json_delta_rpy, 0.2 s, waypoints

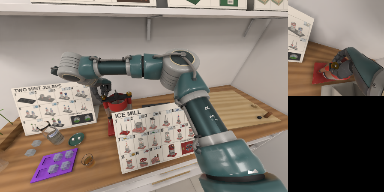R 577 91 265, 0 1 -100, 91 -42 0, 20, tips 16 29 124, 24 62 125, 7 65 126, -10 42 57, -22 42 51. Base. Head -14 37. Camera 138 -22 574, 77 -20 -61, -25 -97 0

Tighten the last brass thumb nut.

{"arm": {"position": {"x": 0.2, "y": -0.6, "z": -1.5}, "rotation": {"roll": -0.5, "pitch": 0.1, "yaw": -27.2}, "grip": 0.05, "thumb": {"thumb_x": 0.4, "thumb_y": 20.4, "thumb_z": -6.2}, "index": {"index_x": -1.8, "index_y": -10.1, "index_z": -3.4}, "middle": {"middle_x": -1.2, "middle_y": -12.2, "middle_z": -4.9}, "ring": {"ring_x": -0.1, "ring_y": 0.1, "ring_z": 0.0}, "little": {"little_x": 0.2, "little_y": 0.3, "little_z": -0.5}}, "base": {"forward": -0.1, "left": -0.1, "turn_left": 0.0}}
